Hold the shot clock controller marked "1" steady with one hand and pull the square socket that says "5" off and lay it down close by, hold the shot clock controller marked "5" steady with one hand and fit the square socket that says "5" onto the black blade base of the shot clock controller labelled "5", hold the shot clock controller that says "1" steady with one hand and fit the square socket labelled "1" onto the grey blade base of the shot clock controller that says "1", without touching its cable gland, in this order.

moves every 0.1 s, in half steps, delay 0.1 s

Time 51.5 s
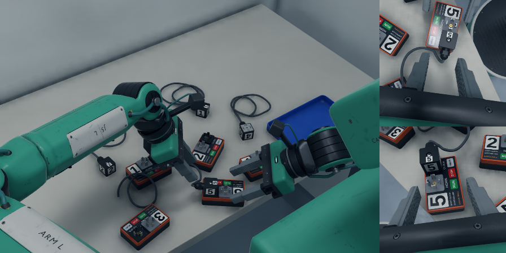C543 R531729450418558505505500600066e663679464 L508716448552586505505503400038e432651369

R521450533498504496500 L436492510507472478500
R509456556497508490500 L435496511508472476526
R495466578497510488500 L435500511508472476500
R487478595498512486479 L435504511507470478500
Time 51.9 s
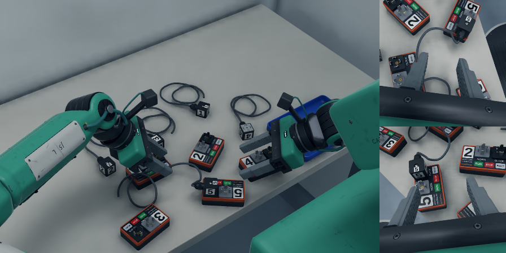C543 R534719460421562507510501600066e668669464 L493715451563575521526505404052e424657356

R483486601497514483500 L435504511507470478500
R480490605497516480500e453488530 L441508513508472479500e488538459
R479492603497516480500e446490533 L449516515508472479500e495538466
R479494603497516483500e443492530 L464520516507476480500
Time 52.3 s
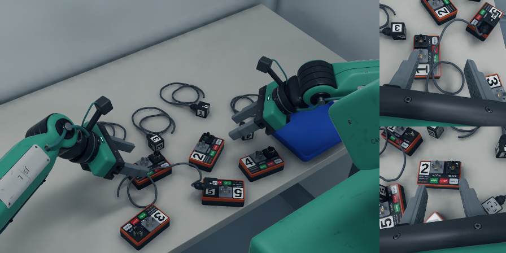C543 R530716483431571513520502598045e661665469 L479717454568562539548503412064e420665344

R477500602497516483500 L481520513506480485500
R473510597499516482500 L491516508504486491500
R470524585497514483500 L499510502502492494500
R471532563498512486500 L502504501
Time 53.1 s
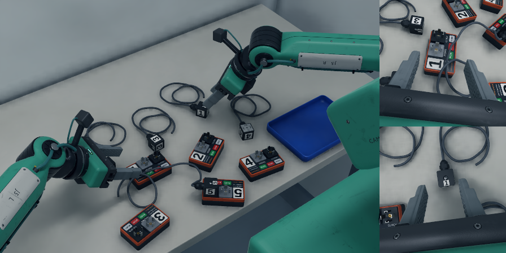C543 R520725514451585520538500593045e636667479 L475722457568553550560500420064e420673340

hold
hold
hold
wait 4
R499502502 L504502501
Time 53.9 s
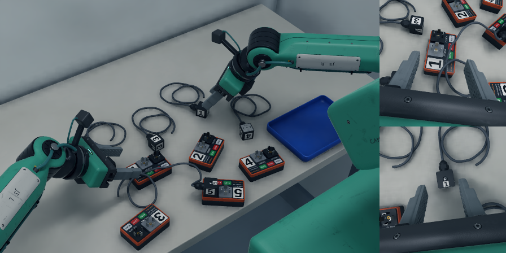C543 R519725514451585521538500592045e635668479 L475722457568553550559500420064e420673340

R496508502 L508510503
R492518504 L511520505498500503500
R490526507500500497500 L512528507
R487528508 L514534508498502503500
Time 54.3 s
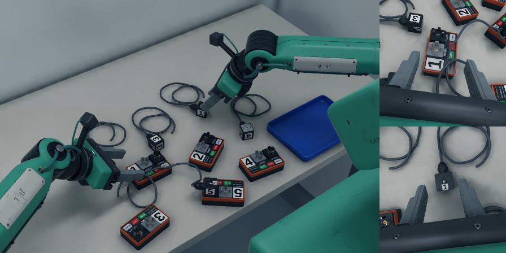C543 R518729515452585520538500592045e633669479 L478726459568554550559500420064e421675342

R486526505 L512538507496502505500
R490518503 L509530504
R496510502500500500500 L506520502
L503508500
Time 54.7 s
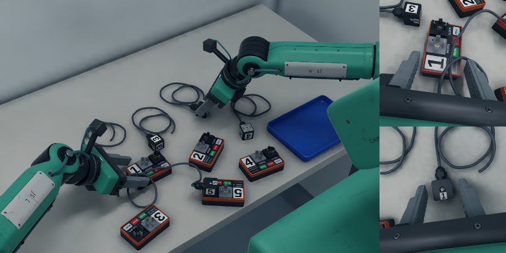C543 R516734517452586520538500592045e630671479 L480733460567557548559500419064e423677345

L501500498499500502500
R500498497500500500460 L501498498499500502460
R498498499500500500460 L501498498502500501460
R500498500500500500460 L501500498502500501460
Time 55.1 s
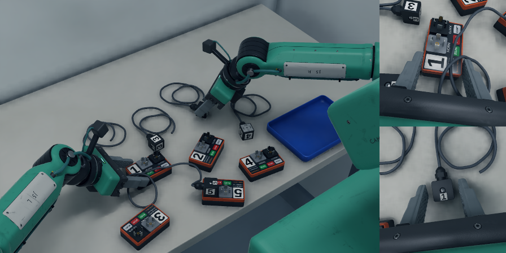C543 R515734517452586520538500592028e629672479 L480733460566557548559500419055e423678346

R501496498500500500490 L500500497500500500490
R501496498500500500490 L500500497500500500490
R500498497500500500490 L501500498500500500490
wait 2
R501496498
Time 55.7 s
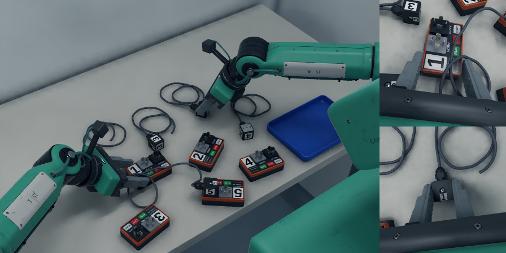C543 R515734517453586520538500592027e629672479 L480733460567557548559500419055e423678346

R501488498 L500502497
R501476498 L500504497
R501460498e499482504
R500444497e498474506
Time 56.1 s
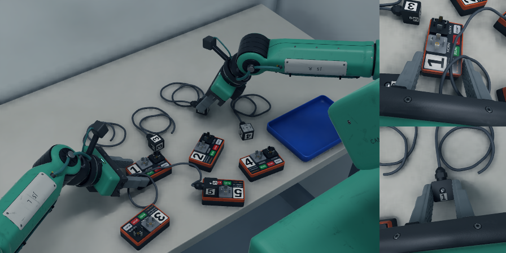C543 R516731517452586520538500592027e630671479 L480733460567557548559500419055e424678346

R498424499e500466507
R500412500500502500500
R498402496500506500500
R494398488500510500500
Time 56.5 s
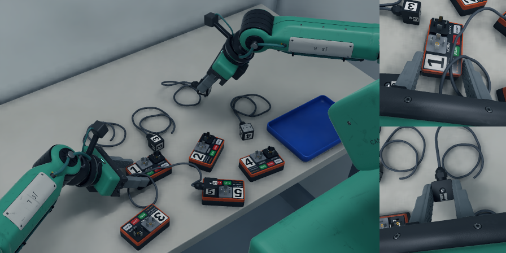C543 R515714517453586520539500592027e631664481 L480733460567557548559500419055e424678346

R485404477501514498500
R476416462501516498500
R464432444500516500500
R457450431500518500500
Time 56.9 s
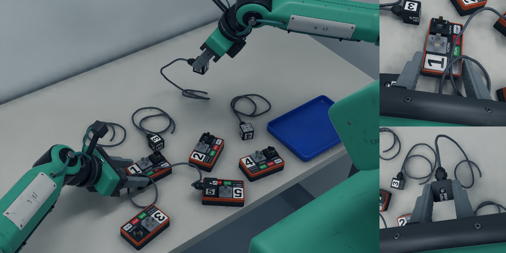C543 R511694510455586526549500587027e628656482 L480733460567557548559500419055e424678346

R450470419500518500500
R447486414500516500500e432486505
R445500413500516500500
R445508413500516500500
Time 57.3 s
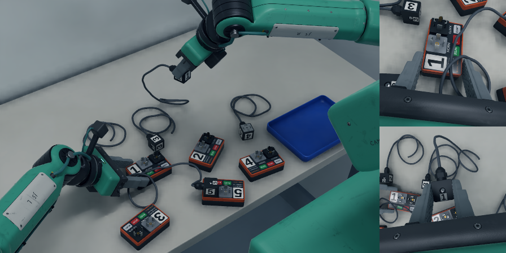C543 R500689493459586531560500580027e616652484 L480733460567557548559500419055e424678346

R447520417500516500500
R451532422500516500500
R460550433502516501500 L501506498
R468566449502516501500
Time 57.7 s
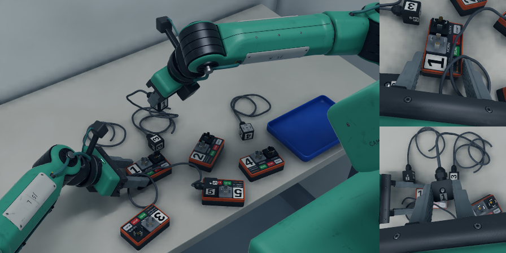C543 R489695475464586536570500571027e599654482 L480733460567557548559500419055e423678346

R475582467500516500500
R481590479500516500500e462546484
R488582486500514500500e469540485
R491566488500512500500e479536487
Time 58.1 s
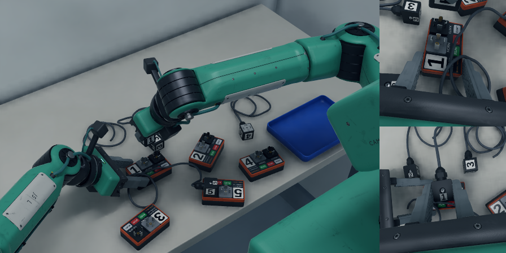C543 R483716468469586541579499561027e586665478 L480733460567557548559500419055e424678346

R493544492
R495522496502504501500
R500508497
hold
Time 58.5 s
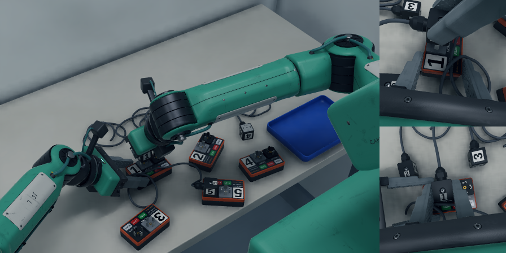C543 R481722467470586542582499558027e584669477 L480733460567557548559500419055e424678346

hold
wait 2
R502498501
R503498502
hold
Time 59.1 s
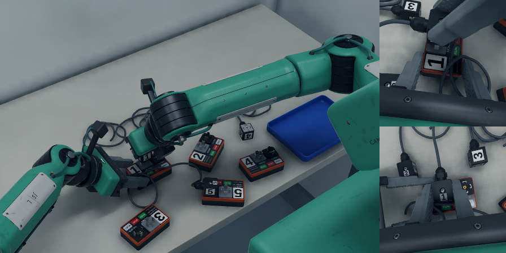C543 R482722467470586543582499558027e584669477 L480733460567557548559500419055e424678346

hold
hold
R500502500498500499500
R500504500
R503506500497500500500
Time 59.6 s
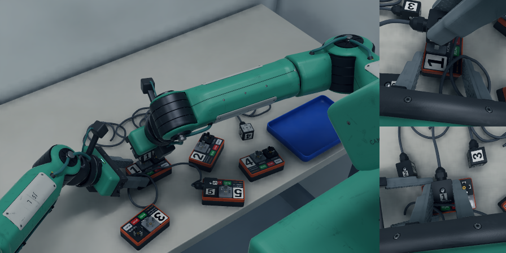C543 R482723467471586542582499558027e584669477 L480733460567557548559500419055e424678346

R503508500497502500500
R501508498498500499500
R500506497
R501504498500500500500
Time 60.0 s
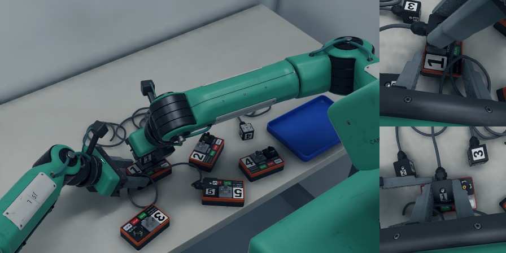C543 R482725467471587541582500558027e584670477 L480733460567557548559500419055e424678346

hold
hold
R501504498
R500508500
R500512500
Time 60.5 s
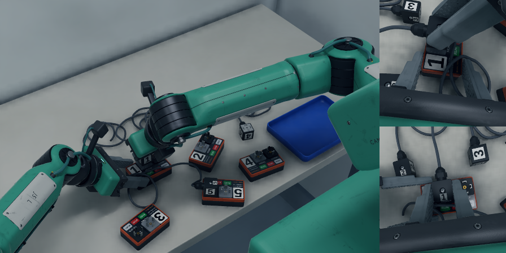C543 R482725467471587541582500558027e584670477 L480733460567557548559500419055e424678346

R501516498
R503520500
R502524501
R502526501
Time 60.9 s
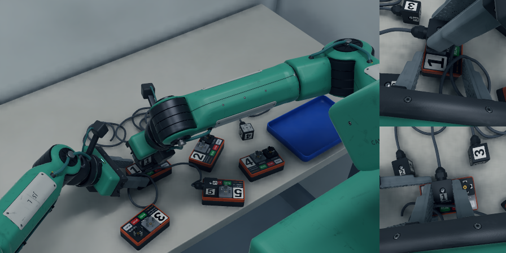C543 R482726467471586542582500558027e584671476 L480733460567557548559500419055e424678346

R500528500
R500524500
R502522501497498498500
R502516501
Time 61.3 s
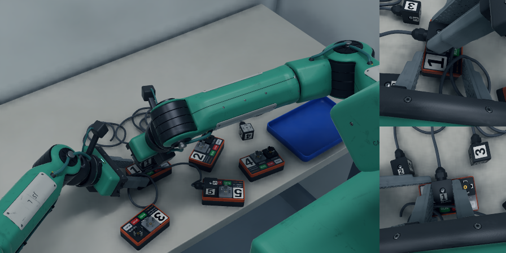C543 R482727467470586542582500558027e584672476 L480733460567557548559500419055e424678346

R502512501
R500510500
R500508500
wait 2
R501504498
R503500500
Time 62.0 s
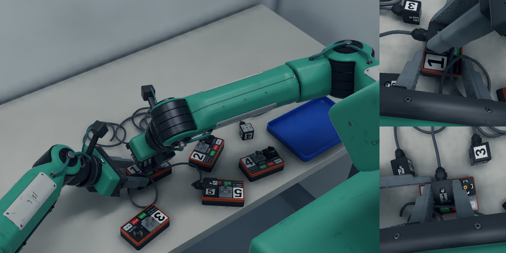C543 R482727467470586541581500558027e584672476 L480733460567557548559499419055e424678346

R501498498
R501496498
hold
hold
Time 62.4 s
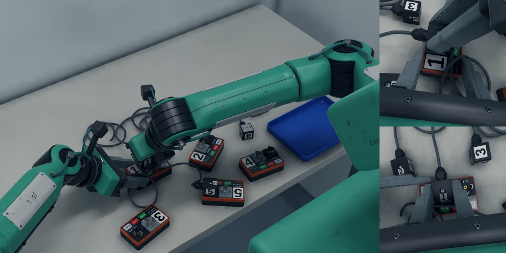C543 R482727467471587541581500558027e584672476 L480733460567557548559500419055e424678346

R503498500500500500510 L501506498
R503498500500500500509
hold
hold
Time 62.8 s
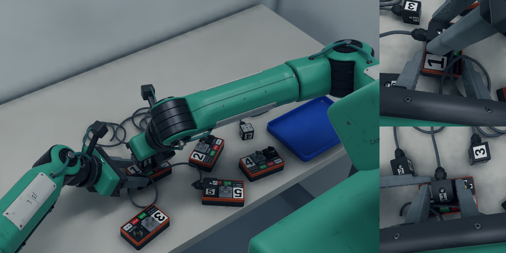C543 R482727467471587541581500558036e584671476 L480733460567557548559500419055e424678346

R500500500
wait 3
R504496495
R508492489
R512484487
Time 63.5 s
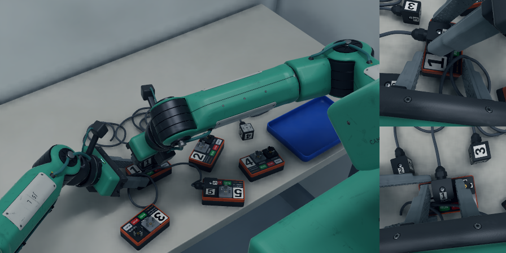C543 R482727467471587541581500558036e584671476 L480733460567557548559500419055e424678346

R513476482
R515466479
R518454476e501476506
R519444474500500500540e504470508 L501504498
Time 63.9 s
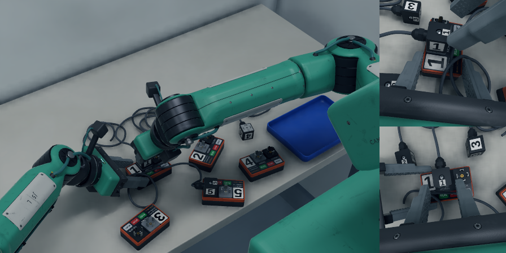C543 R485721463471587541581500558036e585670477 L480733460567557548559500419055e424678346

R520438473500500500540e502470507
R521434475498502499534 L501502498
R519430477 L501500498
R515434479500500500500 L501500498500500500510
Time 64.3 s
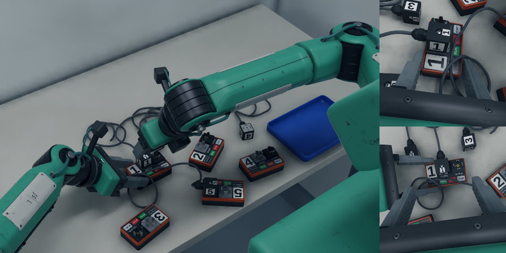C543 R489707457471587540581500558080e586663479 L480733460567557548559500419055e424678346

R513446482 L500498497500500500509
R508460489 L496492495
R505476494 L492482491
R504488495 L483474485
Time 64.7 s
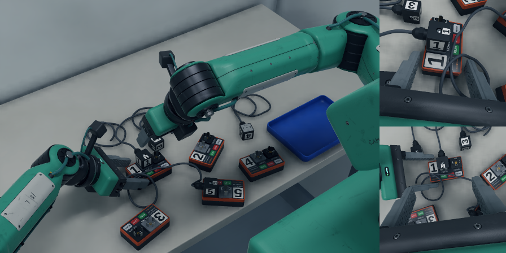C543 R491696454471587540581500558080e586657479 L478732459567557548559500419064e423677344

L477464481
L474454478500500500522e484470478
L474442478
L474430481
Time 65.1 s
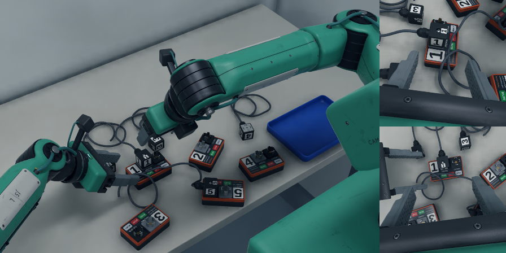C543 R492695454471587540581500558080e586656479 L473724455566557548559500419078e420673340

L479418482
L483418485
L488428489500500500500
L493444492
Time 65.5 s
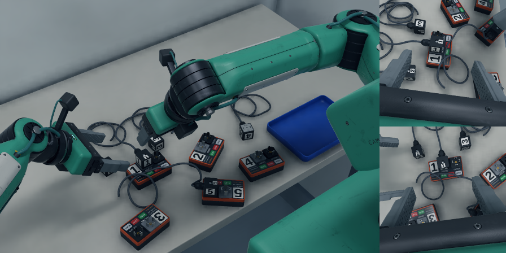C543 R492695454471587540581500558080e586656479 L468707452566557548559500419086e416664335

L496464495
L500482497
hold
hold
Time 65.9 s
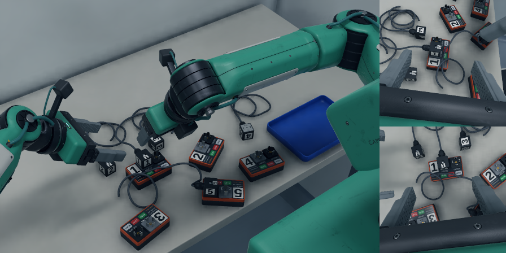C543 R492695454471587540581500558080e586656479 L467700451566557548559500419086e415660333

hold
hold
hold
hold
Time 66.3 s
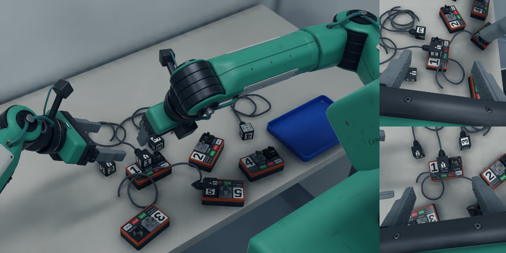C543 R492695454471587540581500558080e586656479 L467701451566557548559500419086e415660333

L503498500
hold
hold
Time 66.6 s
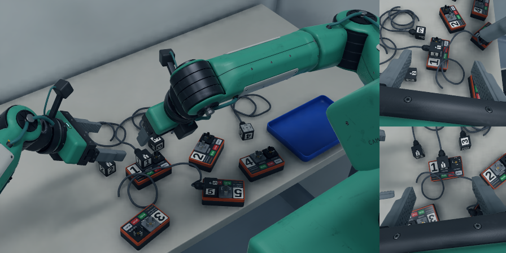C543 R492695454471587540581500558080e586656479 L468701451566557548559500419086e415660333

L503498500
done
